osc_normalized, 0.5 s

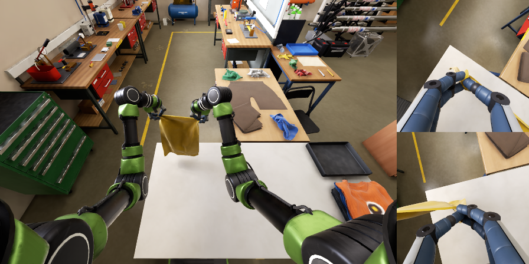R 657 -7 455, 28 1 -96, -13 -99 -5, 0, tips 0 -6 142, 12 -2 143, -12 2 145. L 684 217 455, 29 0 -96, 46 -88 14, 0, tips 0 9 144, 12 -3 147, -12 -4 146. Base. Head 0 52. Camera 112 2 1041, 62 0 -79, 0 -100 0

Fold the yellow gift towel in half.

[-0.209, -0.383, 0.374, 0.013, -0.182, -0.013, 1.00, 0.000, 0.000, 0.000, 0.000, 0.000, 0.000, 0.000, 0.000, 0.000, -0.294, -0.322, 0.373, 0.032, -0.173, -0.097, 1.00, 0.000, 0.000, 0.000, 0.000, 0.000, 0.000, 0.000, 0.000, 0.000, 0.000, 0.000, 0.000, 0.000, 0.000]
